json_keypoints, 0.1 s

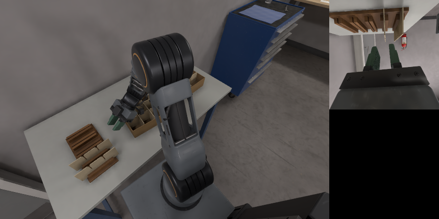R 407 92 142, -8 77 -63, -98 -19 -10, 26. Base. Camera 0 122 698, 49 -36 -79, -59 -81 0
{"arm": {"points": [416.5, -0.5, 218.2, 429.5, 96.2, 144.6, 384.5, 87.7, 139.9]}, "base": [0.0, 0.0, 0.000]}

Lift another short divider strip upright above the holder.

{"arm": {"points": [412.3, 19.1, 182.7, 424.3, 121.7, 117.5, 378.6, 116.2, 116.8]}}
